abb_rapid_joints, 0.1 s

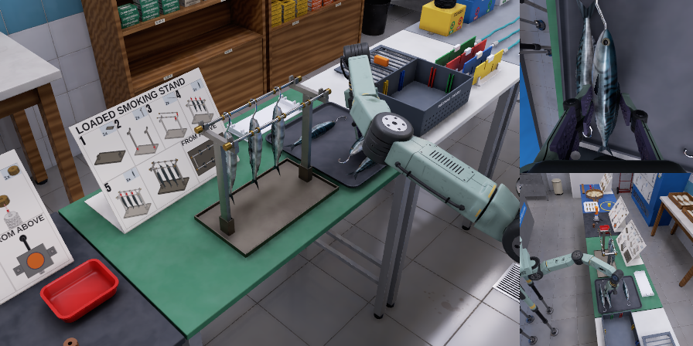R joints 5 103 94 58 66 103 37, 714 -353 62, -23 5 -97, 95 -18 -23, 39. Torso joints 619. Base. Camera 315 933 947, 41 -68 -61, -87 -50 -2
MoveAbsJ [4.7,103.3,93.6,57.6,66.3,102.6,37.1], vmax, fine, tool0;
g_MoveTo 38.8;
Set_torso [618.5];
Set_base [0.0,0.0,0.0];

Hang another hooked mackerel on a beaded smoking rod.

MoveAbsJ [4.1,104.8,92.0,56.9,61.6,105.6,26.5], vmax, fine, tool0;
g_MoveTo 33.7;
Set_base [-0.1,0.1,0.0];
